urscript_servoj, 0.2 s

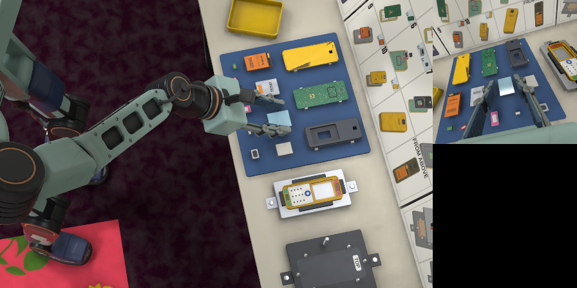R joints 53 84 58 116 -155 36 -98, 621 56 853, 67 26 -70, 37 -93 1, 46. Torso joints 439. Camera 654 -508 2194, -10 34 -94, 98 18 -4
servoj([0.9167, 1.4671, 1.0193, 2.0163, -2.7022, 0.6263, -1.7042])
rq_move(169)
set_torso([0.439])

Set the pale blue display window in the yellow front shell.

servoj([0.9194, 1.4672, 1.0196, 2.0144, -2.6986, 0.6169, -1.7038])
rq_move(195)
